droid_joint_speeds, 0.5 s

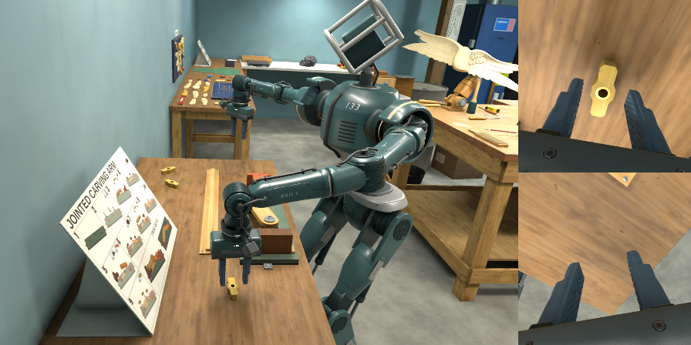R joints 122 105 -109 130 -89 104 4, 273 -419 160, 2 0 -100, 39 -92 1, 44. L joints 86 29 -99 47 94 -79 -88, 617 291 45, 0 1 -100, 96 -28 0, 43. Torso joints 376. Base. Camera 957 973 631, -46 -80 -38, -88 47 6

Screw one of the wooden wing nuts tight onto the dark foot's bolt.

[0.00, 0.00, 0.00, 0.00, 0.00, 0.00, 0.00, 0.60, -0.10, -0.04, 0.01, -0.04, -0.03, 0.08, 0.00, 0.67, 0.000, 0.000, 0.000, 0.000]
